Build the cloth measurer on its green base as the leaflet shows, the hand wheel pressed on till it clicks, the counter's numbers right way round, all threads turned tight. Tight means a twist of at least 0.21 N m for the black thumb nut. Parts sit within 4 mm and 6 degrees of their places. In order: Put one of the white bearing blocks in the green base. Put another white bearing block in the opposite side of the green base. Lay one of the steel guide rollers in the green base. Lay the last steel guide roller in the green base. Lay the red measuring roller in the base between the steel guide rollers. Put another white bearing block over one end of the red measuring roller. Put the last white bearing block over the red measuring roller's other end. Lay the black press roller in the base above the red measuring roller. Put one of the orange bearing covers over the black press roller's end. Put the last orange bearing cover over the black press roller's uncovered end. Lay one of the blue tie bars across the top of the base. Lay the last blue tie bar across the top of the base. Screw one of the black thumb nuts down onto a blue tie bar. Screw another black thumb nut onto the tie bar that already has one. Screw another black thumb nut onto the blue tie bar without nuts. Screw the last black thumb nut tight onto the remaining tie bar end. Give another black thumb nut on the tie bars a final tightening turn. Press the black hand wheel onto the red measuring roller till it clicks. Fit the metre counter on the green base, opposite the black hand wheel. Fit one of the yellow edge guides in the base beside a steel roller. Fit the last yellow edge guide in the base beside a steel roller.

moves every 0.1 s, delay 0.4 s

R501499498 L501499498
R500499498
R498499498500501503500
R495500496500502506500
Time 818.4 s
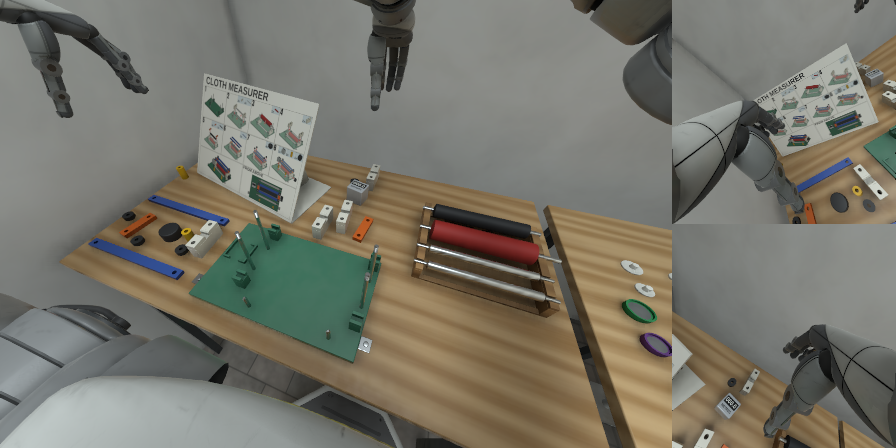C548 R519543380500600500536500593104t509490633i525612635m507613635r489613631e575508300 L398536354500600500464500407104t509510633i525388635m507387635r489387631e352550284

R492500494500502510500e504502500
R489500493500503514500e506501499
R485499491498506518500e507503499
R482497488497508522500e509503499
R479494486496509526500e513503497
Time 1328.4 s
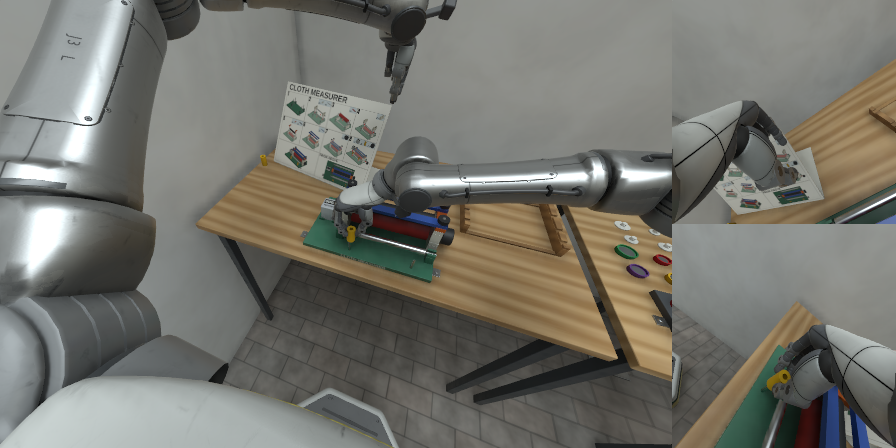C548 R505611343500600500404500528013t516534634i526564635m506564635r489546560e604541295 L533550402500600500465500406024t514477634i516421636m507453580r489457571e442498338

R499504500t501516495
R500505499t501516495
R500505498t501516495
R500505498t501516495
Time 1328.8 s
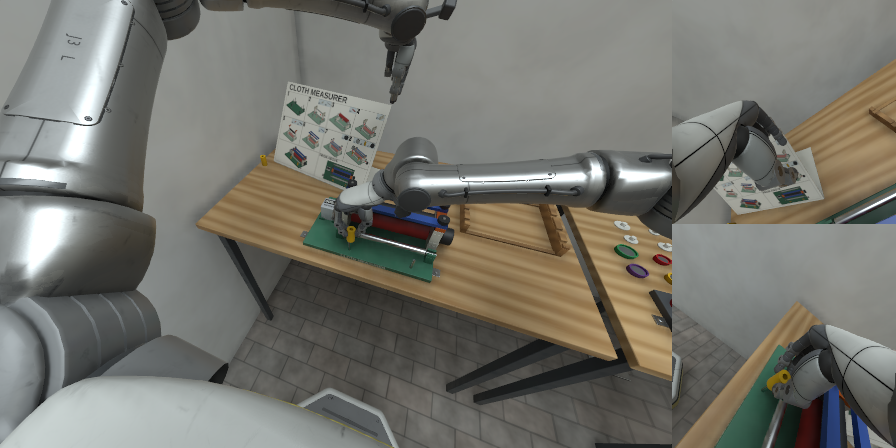C548 R505612343500600500404500528013t516534634i526564635m506564635r489546560e604541295 L533550402500600500465500406024t514477634i516421636m507453580r489457571e442498338

R500505499t501516495
R500505499t501516495
R500505499t501516495
R500505499t501516495m500493497
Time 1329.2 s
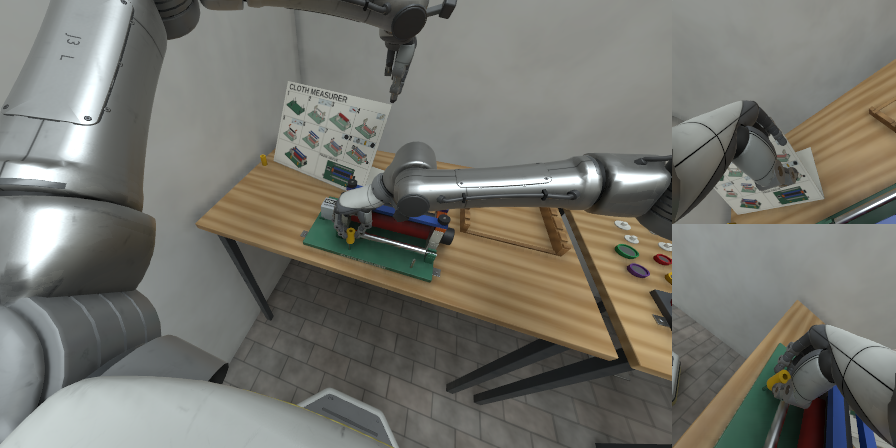C548 R505614343500600501404500528013t516534634i526564635m506564635r489546560e604542296 L533550402500600500465500406024t514477634i516421636m507453580r489457571e442497338

R500505498t501516494
R500504498t501516494
R500504498t501516495
R500505499t501516495
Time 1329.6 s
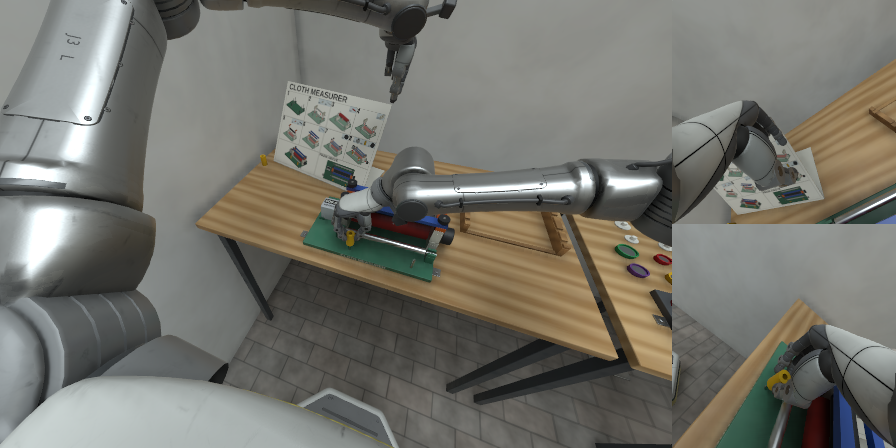C548 R505616344500600501404500528013t516534634i526564635m506564635r489546560e604544296 L533550402500600500465500406024t514477634i516421636m507453580r489457571e442497338

R500506499t501516495
R501505498t501516495
R501505498t501516495
R500505498t501516495
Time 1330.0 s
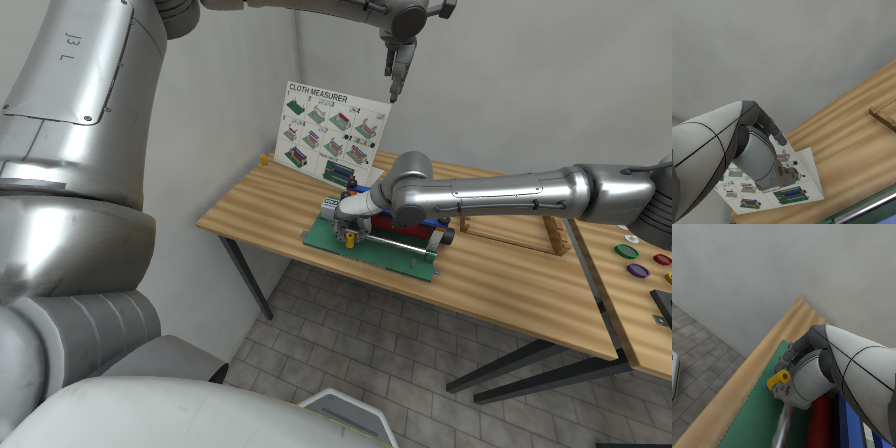C548 R505619344500600501404500528013t516534633i526564635m506564635r489546560e604546296 L533550402500600500465500406024t514477634i516421636m507453580r489457571e442497338

R500505498t501516495
R500505499t501516495
Rt501516495
R500500498t501516495
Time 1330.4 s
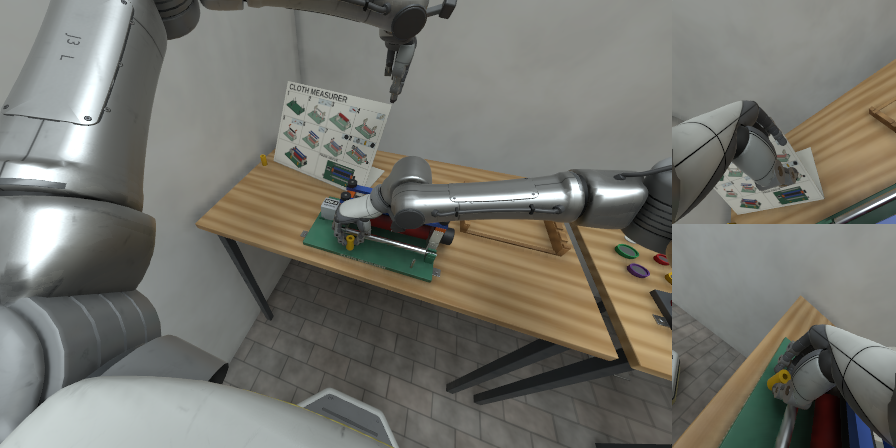C548 R505621344500600501404500528013t516534633i526564635m506564635r489546560e604548296 L533550402500600500465500406024t514477634i516421636m507453580r489457571e442497338

Rt501516495
Rt501516495
Rt501516495
Rt501516495 Le500513508
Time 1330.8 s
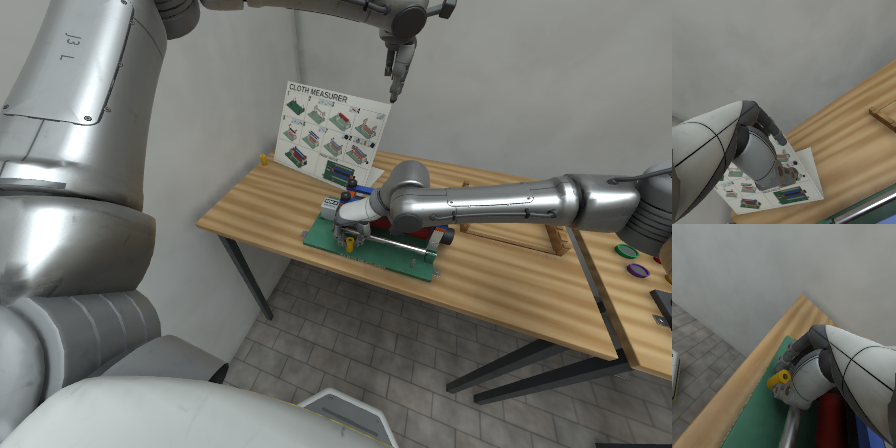C548 R505623344500600501404500528013t516534634i526564635m506563635r489546560e603549296 L533550402500600500465500406024t514477634i516421636m507453580r489457571e442497338

Rt501516495 Le498529516
Rt501516495 Le498539519
Rt500516495 Le501543518
Rt500516495 Le505544516
Rt500516495 Le508545514
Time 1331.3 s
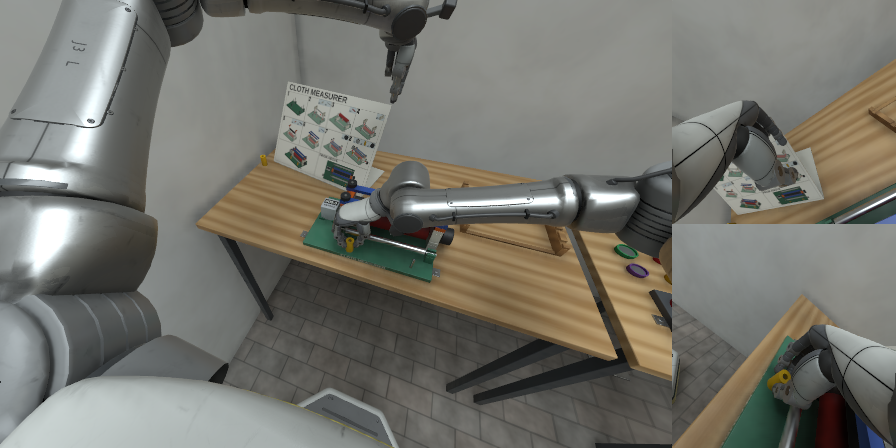C548 R505623344500600501404500528013t516534633i526564635m506564635r489546560e603549296 L533550402500600500465500406024t514477634i516421636m507453580r489457571e441503341

Rt500516495 Le512545512
Rt500516495 Le518544510
Rt500516495 Le520544507
Rt500516495 Le523543504
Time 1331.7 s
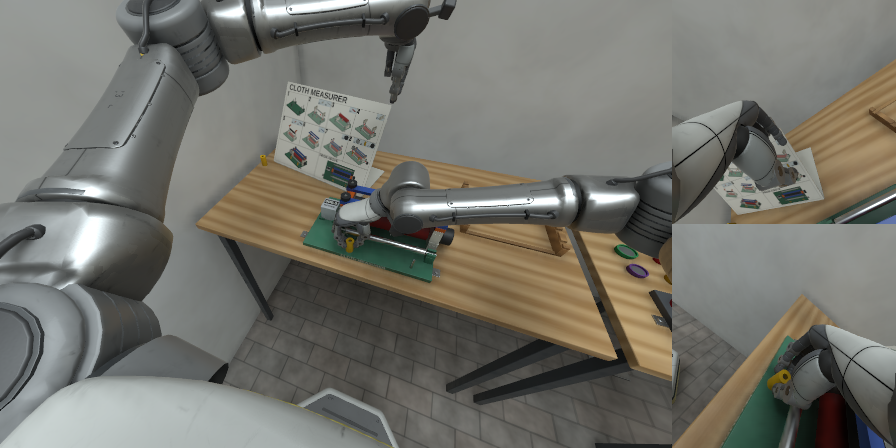C548 R505623344500600501404500528013t516534634i526564635m506564635r489546560e603549296 L533550402500600500465500406024t514477634i516421636m507453580r489457571e441521348

Rt500516495 Le527542502
Rt500516495 Le532538499
Rt500516495 L501499498e533536495
Rt500516495 L501500498e537533493
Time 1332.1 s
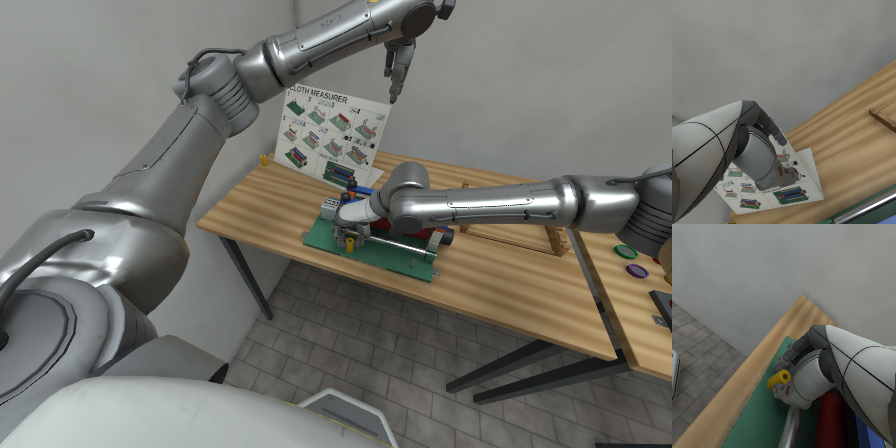C548 R505623344500600501404500528013t516534634i526564635m506563635r489546560e603549296 L533550402501600500465500406024t514477634i516421636m507453580r489457571e448540351

Rt500516495 Le529522493
Rt500516495
Rt500516495
Rt500516495 L500499498
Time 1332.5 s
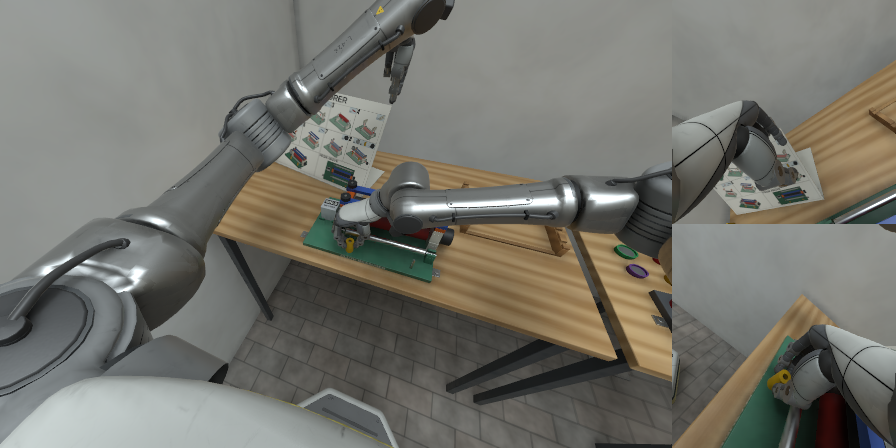C548 R505623344500600501404500528013t516534633i526564635m506563635r489546560e603549296 L533550402501600500465500406024t514477634i516421636m507453580r489457571e462555350

Rt500516495
Rt500516495
Rt500516495 Lt500503501i500496501m499500504
Rt500516495 Lt498512502i502485502m499500519
Rt500516495m500494498 Lt496523501i506475501m498480543
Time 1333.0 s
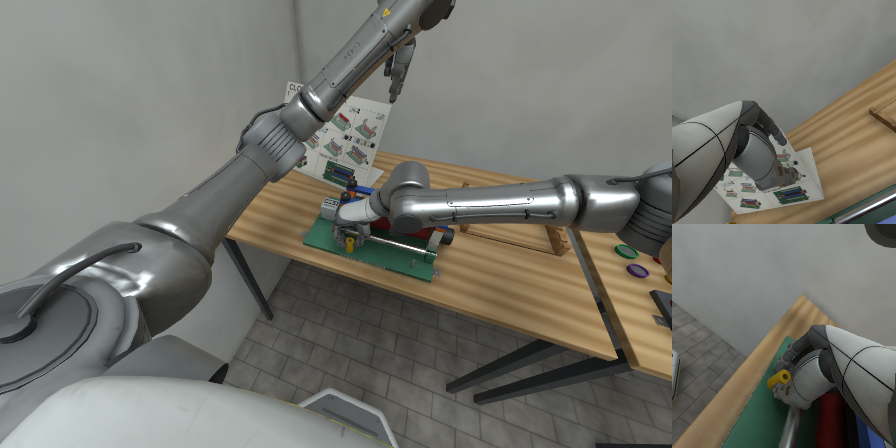C548 R505623344500600501404500528013t516534633i526564635m506563635r489546560e603549296 L533550402500600500465500406024t514477634i516421636m507453580r489457571e465558349

Rt500516495 Lt496527498i505476498m498447548
Rt500516495 Lt497520497i507483497m501437532
Rt500516495 Lm502460510
Rt500516495 Li503496499m502481500
Rt500516495
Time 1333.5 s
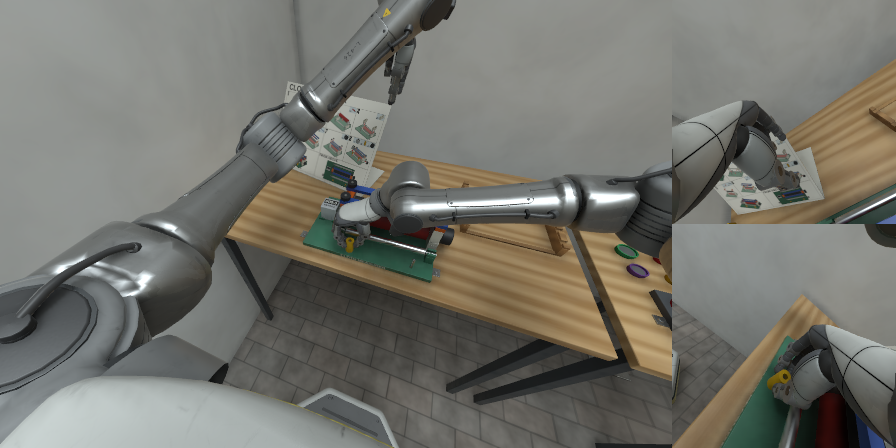C548 R505623344500600501404500528013t516534633i526564635m507564635r489546560e603549296 L533550402500600500465500406057t511495636i520400638m505444615r489457571e465558349

Rt500513496i498493498m500495498 Lm500496500
Rt500505499i499497499m500498499
Rt500499500i501500500m500501500
Ri500501500
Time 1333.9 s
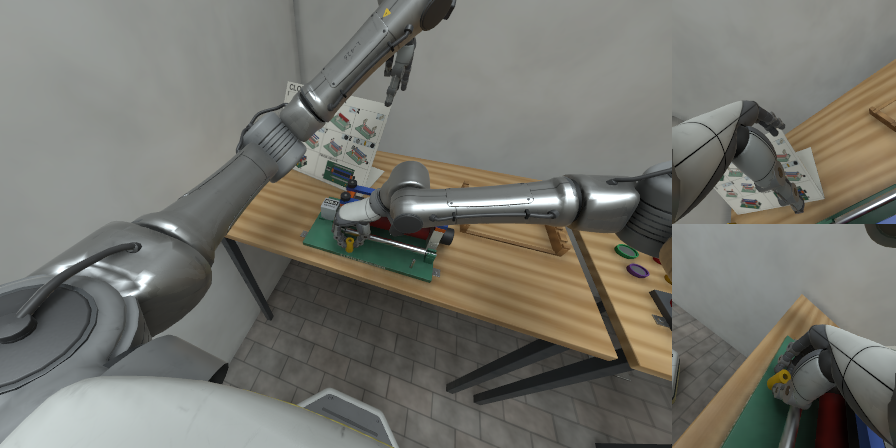C548 R505623344500600501404500528013t516534633i526564635m507564635r489546560e603549296 L533550402500600500465500406104t509510633i525388635m507390635r489457571e465558349

Ri500501500m500501500
Rt500499500i500501500m500501500
Rt500498500i500503500m500503500
Rt499493500i500508500m500508500r500499503
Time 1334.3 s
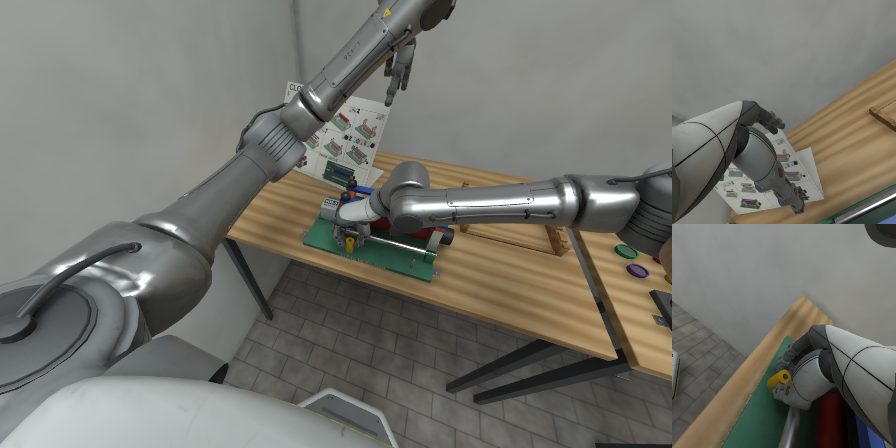C548 R505623343500600501404500528017t516532634i526565635m507565635r489546560e603549296 L533550402500600500465500406104t509510633i525388635m507387635r489457571e465558349

Rt498491500i500511500m500512500r500498506
R500499499t499492500i500509500m500510500r500497507
Rt499496500r500498507
Rt500499500r500499505
R500498499 L498500499t500497501i500504501m500502500
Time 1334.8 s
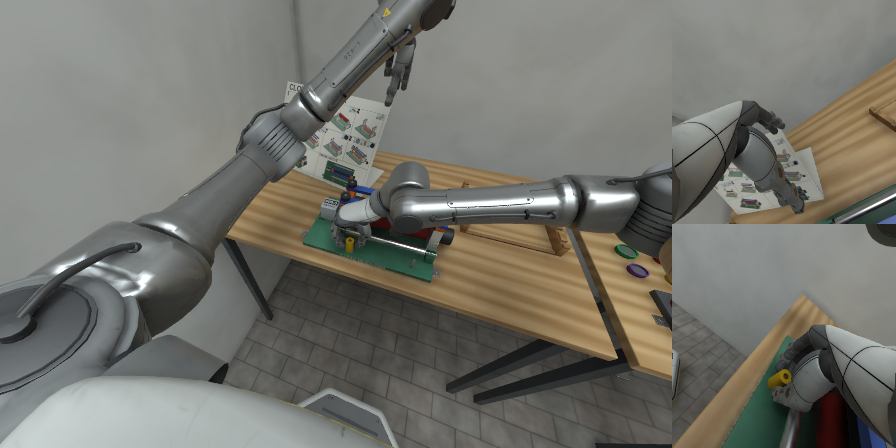C548 R505623343500600501404500528031t515526634i526573635m507574635r489545563e603549296 L533550402500600500465500406104t509510633i525388635m507387635r489457571e465558349

R500485499r500500502 L488505504500499501500t501493501i500507501m500505500
R500470499 L476512510500498502500t501491500i500510500m500508500
R504459500500501500500e505473496 L466517515501497502500t502490500i500510500m500510500
R511454502500503500500e509469492 L460520517501496503500t502491499i500510499m500511500
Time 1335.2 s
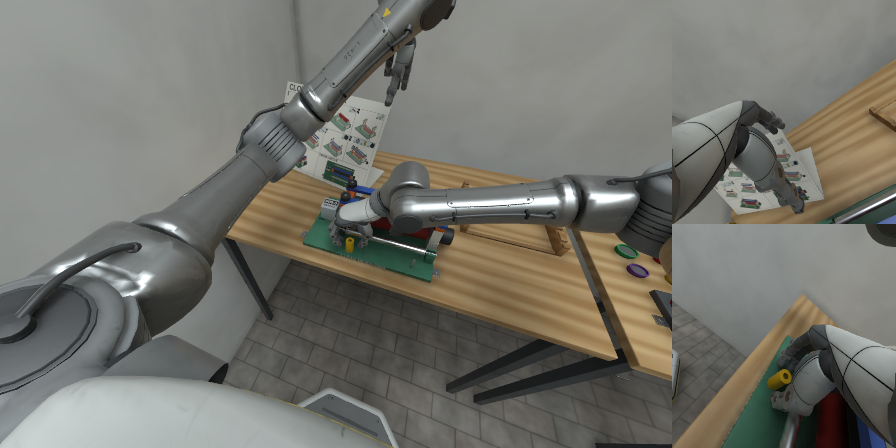C548 R505623344500600501404500528040t514523634i526578635m507579635r489543570e603549296 L533550402500600500465500406104t509510633i525389635m507388635r489457571e464558349

R526460504500506500500e516472486 L457522518501496503500t502490500i500510500m500511500
R538469507500510500500e524482480 L458522519501496503500t502490500i500510500m500511500
R544473509499512500500e525486478 L459521519501496504500t502490500i500510500m500511500
R546475509499512500500e522485478 L460522519500496504500t502489500i500510500m500511500
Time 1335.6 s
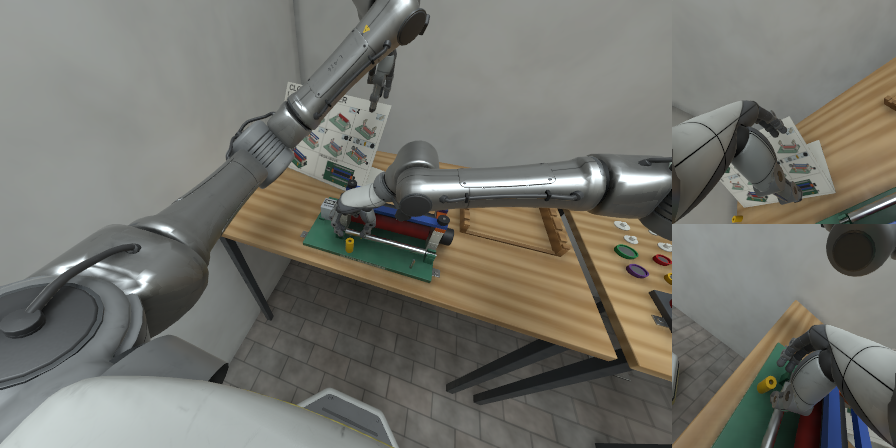C548 R508608344500600502405500530040t514523634i526578635m507579635r489543571e606538294 L519558408496600501469500405080t511497634i525402635m507400635r489457571e455564349

R545475509500511500500 L459522518500496503500t502490500i500505500m500510500
R545475509500511499500 L457521519501496503500t500497500i500505500m500505500
R544475509499512499500 L457521519501496504500t500498500i500504500m500504500
R545475510499512500500 L458522519501496504500t500502500i501500500m501500500
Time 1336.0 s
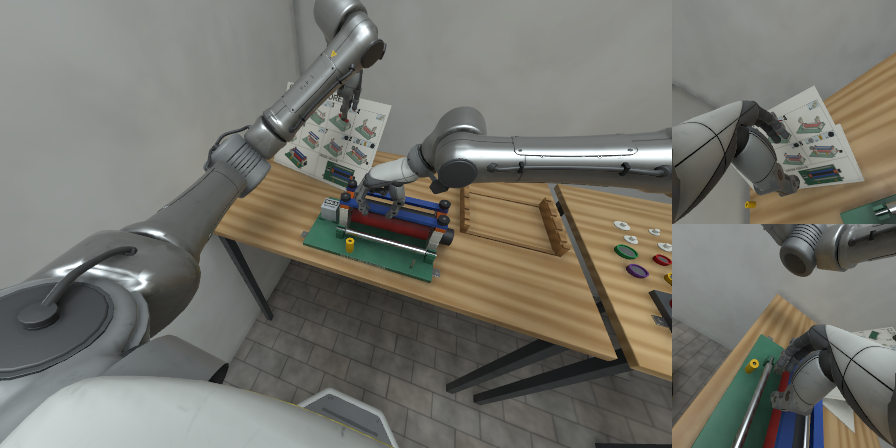C548 R526595348500600501411499545040t514523634i526578635m507579635r489543571e617530284 L500568417491600501475499403053t513484634i525415635m507414635r489457571e442569349

R546475510500512500500 L459522519501496503500t500491499i500503499m500505499r500500499
R545475509500512499500e510488482 L459521518501496503500t500500501i500501500m500501500r499500500
R543475509500511499500e507488485 L458522518501497504500t500500501i499500500r499500500
R540476509500510500500e506492488 L457522519501497504500t500501501i500500501r500500501
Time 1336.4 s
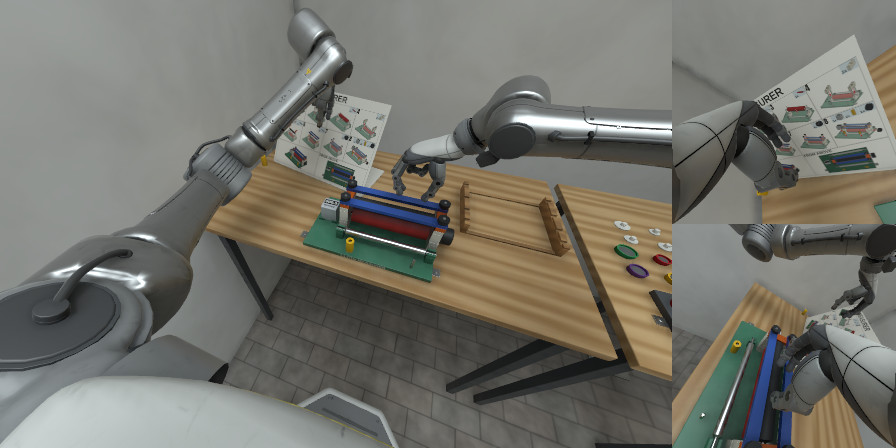C548 R546584353500600500420500560040t514523634i526578635m507579635r489543571e625524273 L482578426486599501481498402043t514480634i526420635m507420635r489457571e431573347

R534481507500509500500 L458522519501496503500r501500500
R524487504500507500500 L459521518502496503500
R513493502 L459522519502496503500
R504496500500501499500 L458522519501496503500
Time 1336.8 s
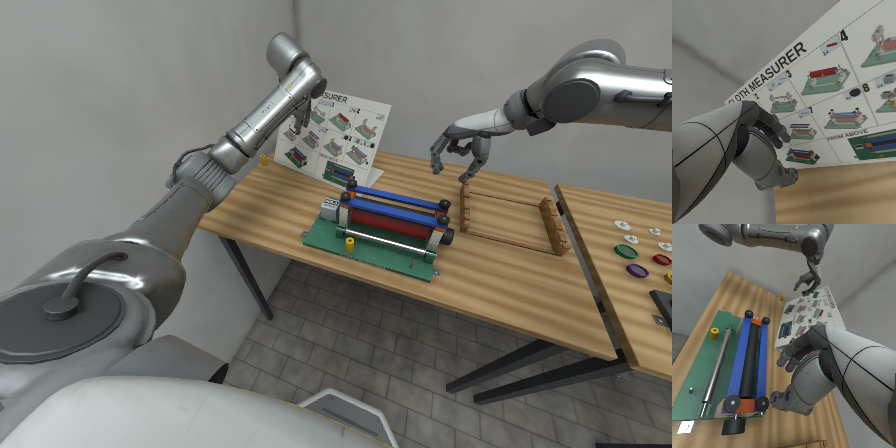C548 R565574357500600500431500573040t514523634i526578635m507579635r489543571e630520265 L463588435481598501486498401041t514478635i525421635m507421635r489457571e422576345

L458522519501496504500
L458521519502496504500
L460520518502496503500
L463520516501497503500
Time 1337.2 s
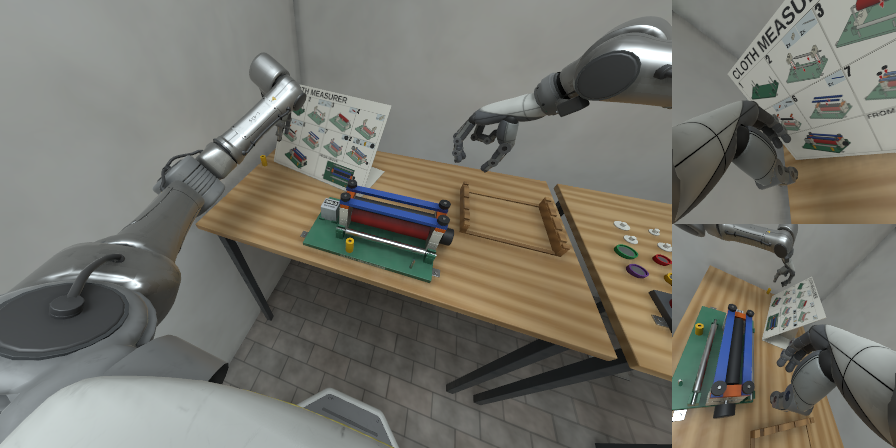C548 R572570359500600500436500577040t514523634i526578635m507579635r489543571e631519263 L444598444477597500492498400039t514477635i526421636m507421635r490457571e418577343

L475519511501498503500
L488518505
L497511501
L500503498
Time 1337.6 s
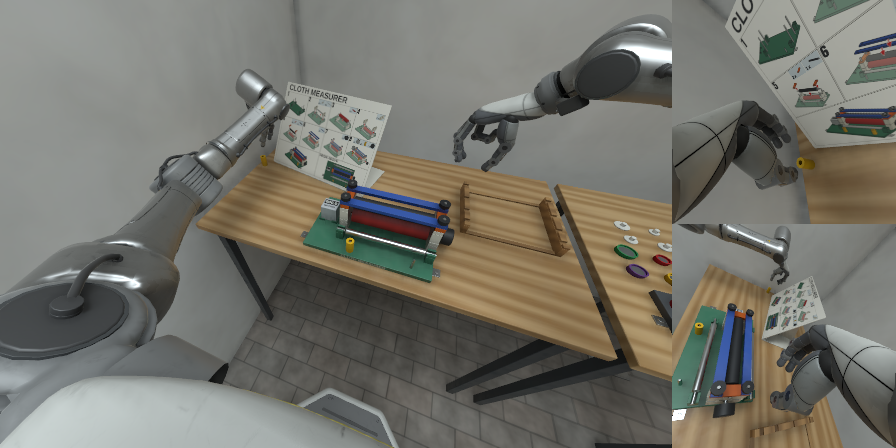C548 R572570359500600500436500577040t514523634i526578635m507579635r489543571e631518263 L426608453472596499498499400039t514477635i526422636m507421635r490457571e418576344

hold
hold
hold
hold
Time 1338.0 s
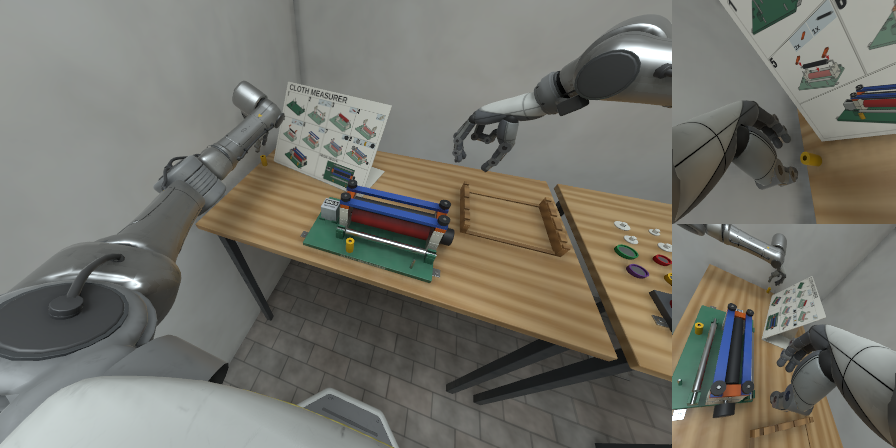C548 R572570359500600500436500577040t514523634i526578635m507579635r489543571e631518263 L422613455471596500499500400039t514477635i526422636m507421635r490457571e419577344

L502498498
R500500499 L503498498
L503498498
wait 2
L500500498
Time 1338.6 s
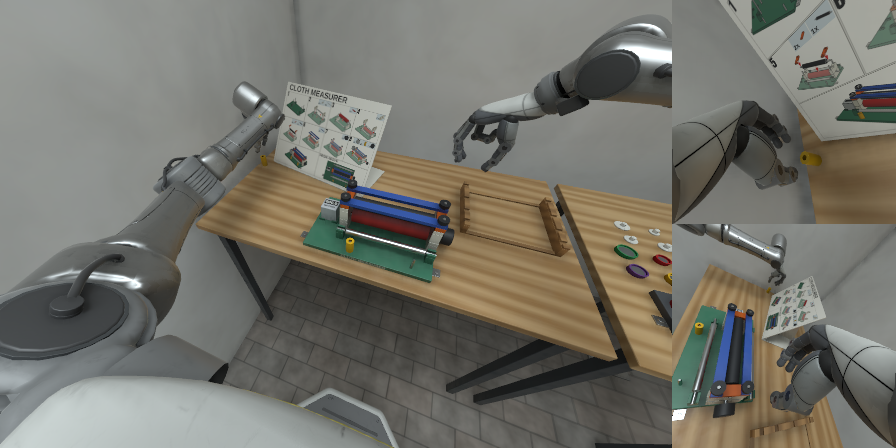C548 R572570359500600500436500577040t514523634i526578635m507579635r489543571e631518263 L423613455471596500499500400039t514477635i526422636m507421635r490457571e419577344

L499509498
L499519499
L500522499501499500500
L500520499
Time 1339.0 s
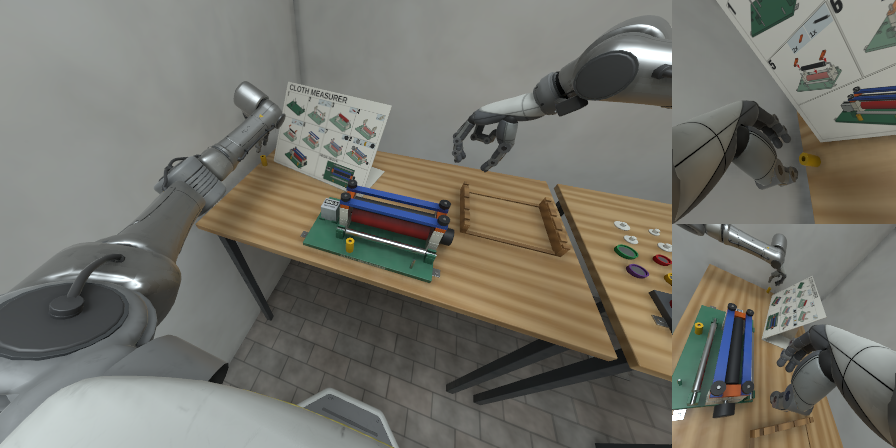C548 R571570359500600500436500577040t514523634i526578635m507579635r489543571e631519263 L423613455471596500499500400039t514477635i526422636m507421635r490457571e419577344

L500517498
L500514497
L500508498
hold
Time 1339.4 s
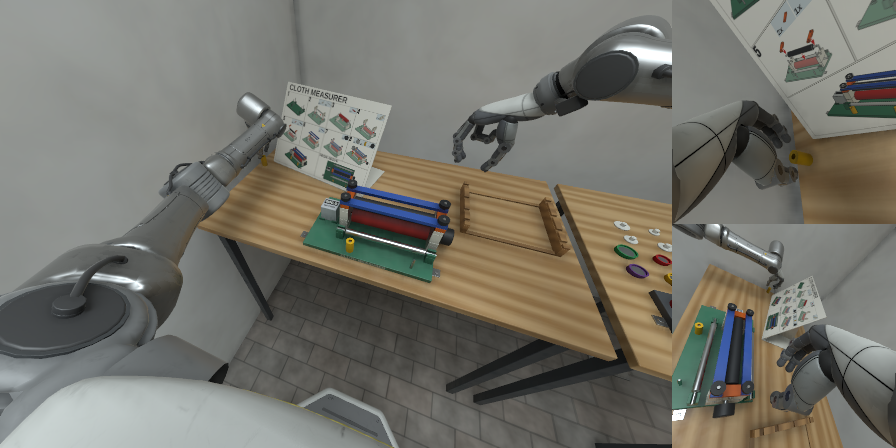C548 R571570359500600500436500577040t514523634i526578635m507579635r489543571e631519263 L423622455471596501500500400039t514477635i526422636m507421635r490457571e420581343

hold
Lt501497499i500503499m500501500
Lt501494499i500506499m500505500
Lt501495500i500505500
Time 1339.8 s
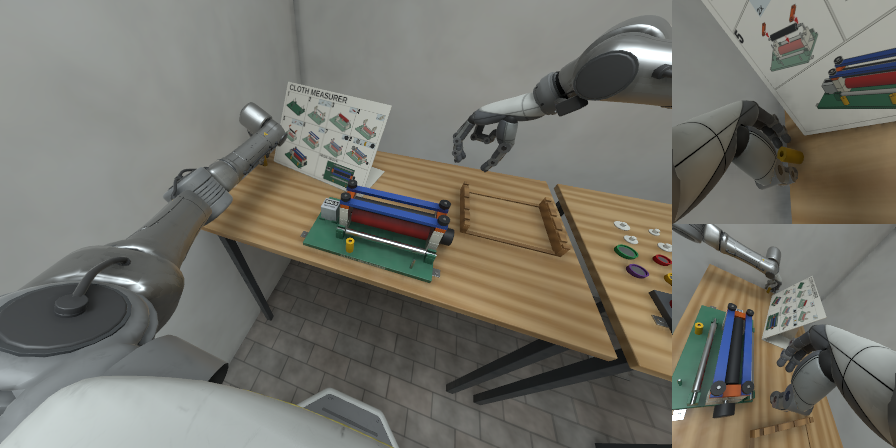C548 R571570359500600500436500577040t514523634i526578635m507579635r489543571e631518263 L423627455471596501500500400039t514477635i526422636m507421635r490457571e421583342

Li500504500m500505500
Lt500497500i500504500m500505500
Lt501496500i500505500m500505500
Lt501496500m500505500
Lt501496500i500504500m500505500
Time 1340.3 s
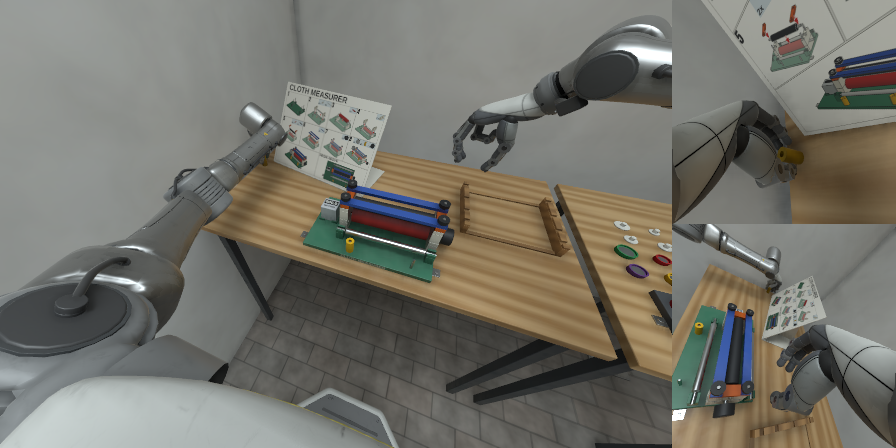C548 R571570359500600500436500577040t514523634i526578635m507579635r489543571e631518263 L423627455471596501500501400028t515471634i526427635m507426635r490457571e421583342

Lt501496500i500505500m500505500
Lt501496500m500505500
Lt500501500i500505500m500499500
Lt501494498i499502499m500503498
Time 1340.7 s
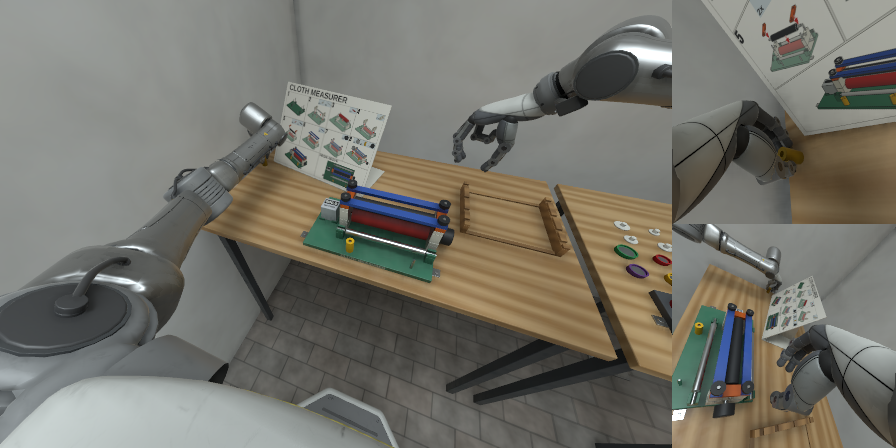C548 R571570359500600500436500577040t514523634i526578635m507579635r489543571e631518263 L423627455471596501500501400018t516467634i526433635m507433635r490457571e421583342

Lt501486496i499504498m500506497r500500497
Lt501486496
Lt501488496r500500497
Lt501488497i499505498r500500497
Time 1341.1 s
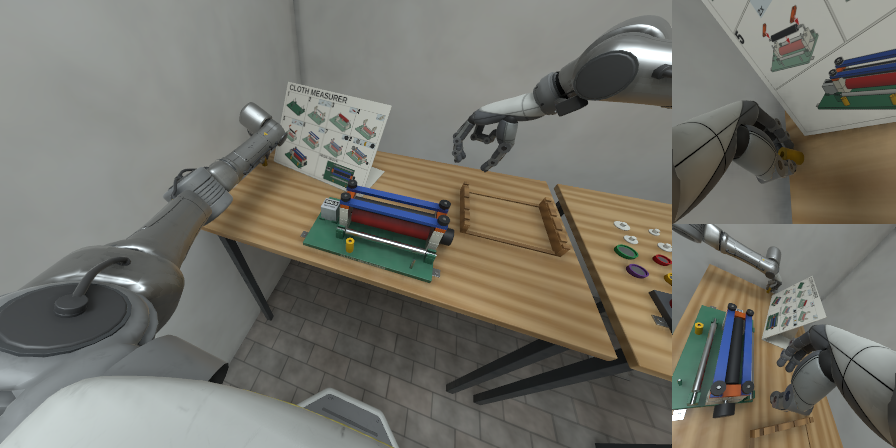C548 R571570359500600500436500577040t514523634i526578635m507579635r489543571e631519263 L423627455471596501500501400016t516467634i526436636m507434635r490457571e421583342

Lt501489497i499506498r500500497
Lt501488497r500500497
Lt501488496r500500497
Lt501487496m499507497r500499497
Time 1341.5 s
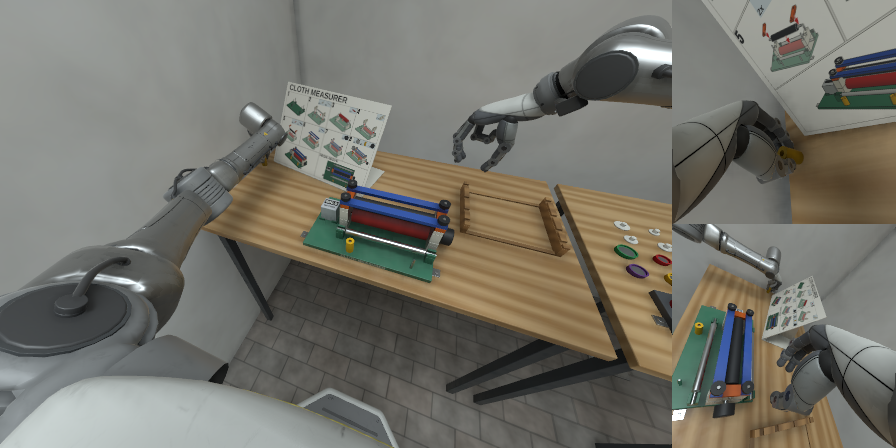C548 R571570359500600500436500577040t514523634i526578635m507579635r489543571e631519263 L423627455471596501500501400014t516465634i526435635m507435635r490457567e421583342

Lt501487496r500499497
L500498498t501487496i499507498
Lt501487496r499499498
Lt501487496i498507498
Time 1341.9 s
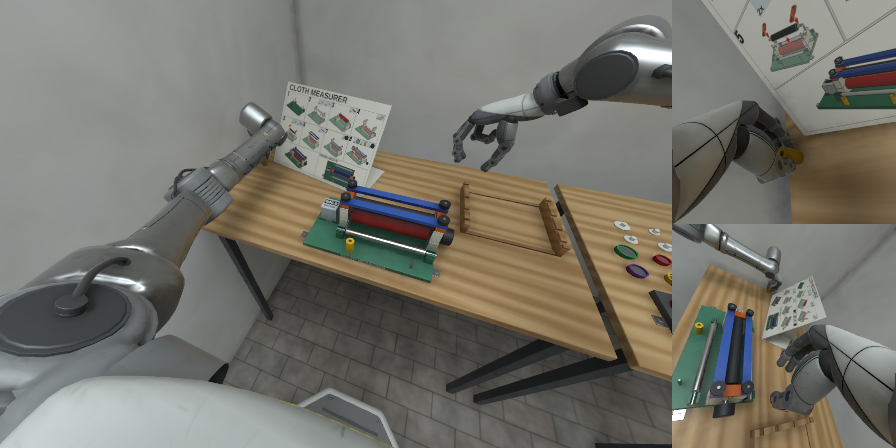C548 R571570359500600500436500577040t514523634i526578635m507579635r489543571e631518263 L423627455471596501500501400013t516465634i526435635m507435635r490456563e421583342

L500498497t501486496r500498499
Lt501486496
Lt501486496i499508498r500499500
L501490498500501500500t501485495i499509497e501493503
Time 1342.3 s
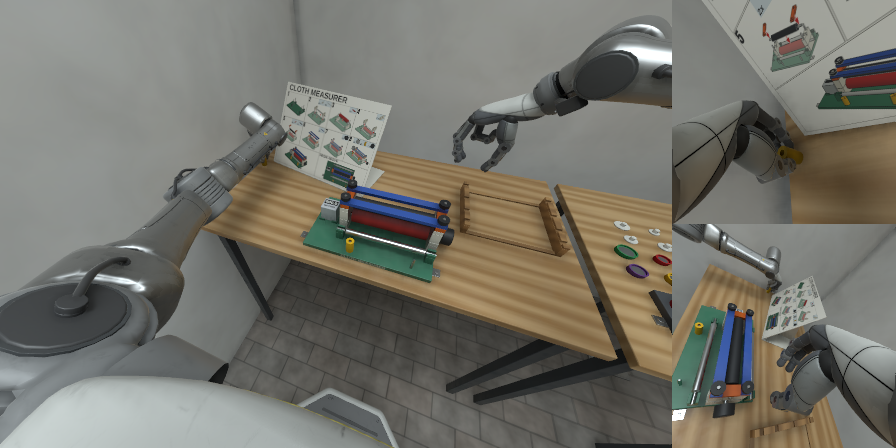C548 R571570359500600500436500577040t514523634i526578635m507579635r489543571e631518263 L423627455471596501500501400013t516464634i526435635m506436635r489455561e421583342

L502474497500502500500t501485495e496488503
L505459493500505500500t501485495m500507497e490486502
L509451488499510500500t500485495
L512448485499513500500t500485495
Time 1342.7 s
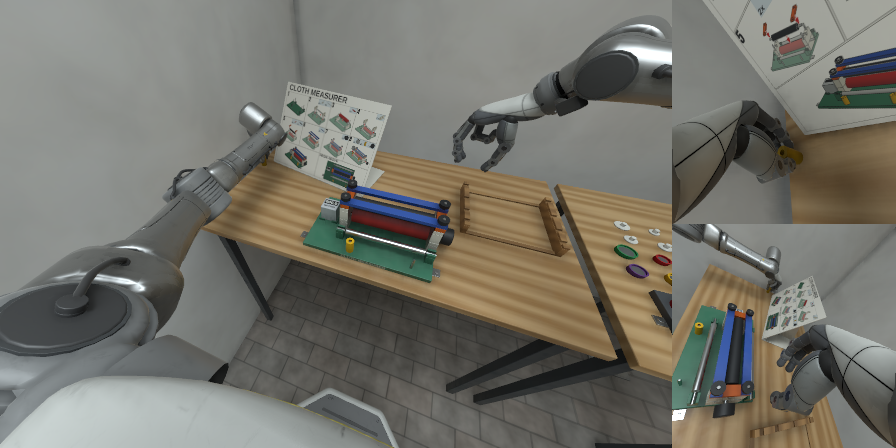C548 R571570359500600500436500577040t514523634i526578635m507579635r489543571e631518263 L423625455471596501499501400013t516464634i526435635m506436635r489453560e420582342

L513446485499514499500t500485495
L514447484499514499500t500485495
L515448483499514499500t500485495
L519454478499515499500t500485495
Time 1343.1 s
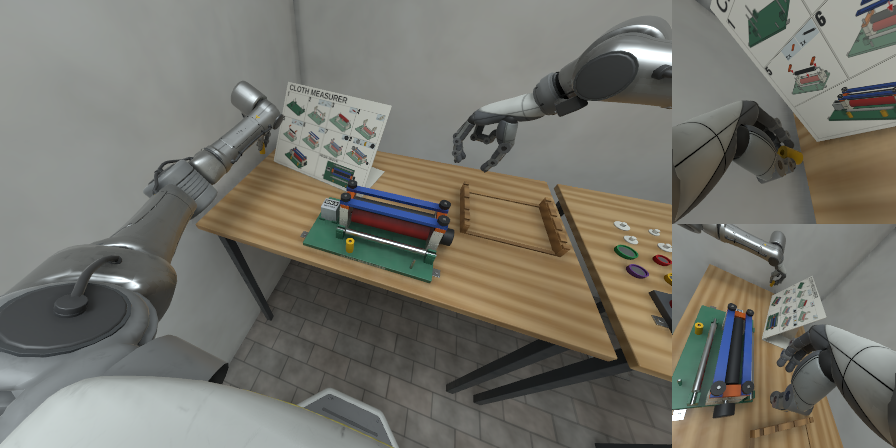C548 R571570359500600500436500577040t514523634i526578635m507579635r489543571e631519263 L426606451471596504486500401012t516464634i526435635m506436635r489453560e412577342

L526463471498516499500t500485495
L532475465498516499500t500485495
L537487461499516499500t500485495e490503495
L538496459499515499500t500485495e492507495
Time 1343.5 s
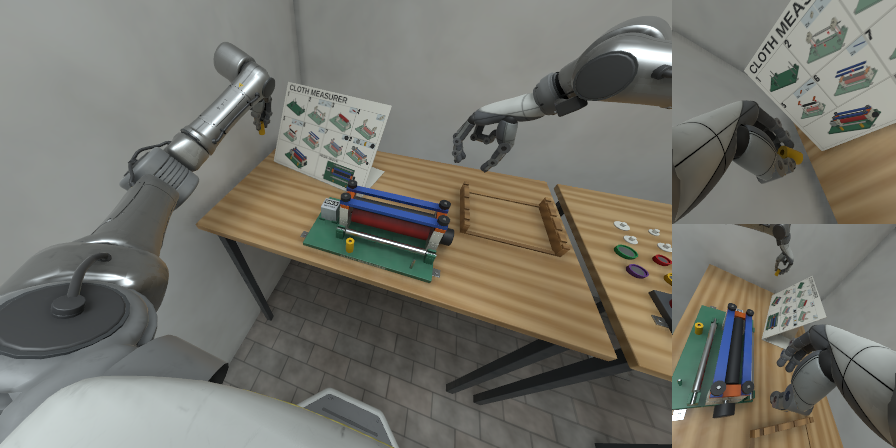C548 R571570359500600500436500577040t514523634i526578635m507579635r489543571e631519263 L433585444473596510465500406012t516464634i526436635m506436635r489453560e406570341

L538499459498514499500t500485495m500506498
L539500459498514499500t500485495
L539500459498514499500t500485495
L539499459498514499500t500485495m500507497
